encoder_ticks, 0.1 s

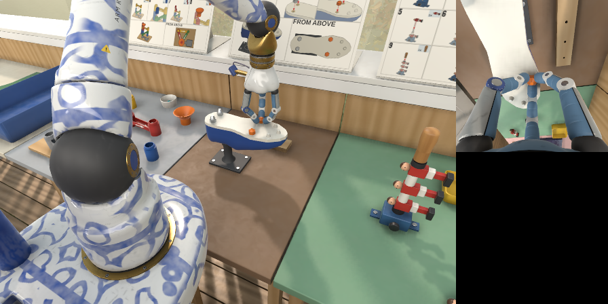R joints -30 39 -48 104 37 54 4, 514 -45 165, 0 2 -100, 77 -63 -1, 11, tips 0 -14 146, 11 6 146, -11 7 146. Torso joints 580. Base. Camera -114 -328 589, 67 42 -61, 49 -87 -7
1712,2490,1502,3234,2464,2660,2098,11,0,-14,146,11,6,146,-11,7,146,580,0,0,2048

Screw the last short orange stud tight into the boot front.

1669,2519,1437,3238,2519,2683,2381,0,0,0,139,-7,-4,134,7,-4,134,580,0,0,2048
